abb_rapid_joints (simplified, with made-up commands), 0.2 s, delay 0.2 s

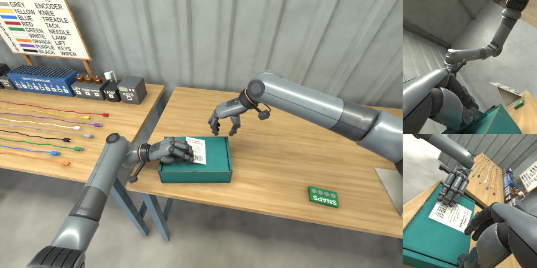R joints 61 55 -59 96 98 -58 -32, 598 -80 158, 0 0 -100, 21 98 0, 34, tips 17 21 124, 26 72 125, 6 72 124, -15 72 121. L joints 17 16 -4 80 116 -83 -86, 521 42 105, 1 -88 -47, 1 47 -88, 0, tips 17 -38 124, 24 -50 125, 6 -50 124, -13 -49 122. Torso joints 653. Base. Head 0 46. Camera 132 1 629, 69 0 -72, 0 -100 0
T_ROB_R: MoveAbsJ [61.5,54.8,-59.1,96.5,97.9,-57.7,-31.5], v10, fine, tool0;
T_ROB_R: g_MoveTo 34.4;
T_ROB_R: Set_thumb [16.6,21.4,123.8];
T_ROB_R: Set_index [25.8,72.2,124.6];
T_ROB_R: Set_middle [5.6,72.4,124.2];
T_ROB_R: Set_ring [-14.9,72.3,120.9];
T_ROB_L: MoveAbsJ [17.2,16.5,-3.9,80.0,116.0,-83.1,-85.8], v10, fine, tool0;
T_ROB_L: g_MoveTo 0.0;
T_ROB_L: Set_thumb [16.7,-38.2,123.8];
T_ROB_L: Set_index [23.8,-50.4,124.9];
T_ROB_L: Set_middle [5.6,-49.8,124.5];
T_ROB_L: Set_ring [-12.7,-48.9,121.5];
Set_torso [653.2];
Set_base [0.0,0.0,0.0];
Set_head [-0.1,46.0];

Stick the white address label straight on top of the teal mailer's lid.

T_ROB_R: MoveAbsJ [65.1,42.9,-60.0,88.0,98.8,-61.6,-36.0], v300, fine, tool0;
T_ROB_R: g_MoveTo 34.5;
T_ROB_R: Set_thumb [16.7,21.5,123.9];
T_ROB_R: Set_index [25.8,71.9,124.7];
T_ROB_R: Set_middle [5.6,72.6,124.0];
T_ROB_R: Set_ring [-15.1,72.3,121.0];
T_ROB_L: MoveAbsJ [17.3,16.4,-3.9,79.7,116.0,-83.3,-86.1], v10, fine, tool0;
T_ROB_L: Set_thumb [18.9,-55.1,117.8];
T_ROB_L: Set_index [22.8,-40.0,120.8];
T_ROB_L: Set_middle [5.6,-45.2,122.1];
T_ROB_L: Set_ring [-12.8,-47.1,120.8];
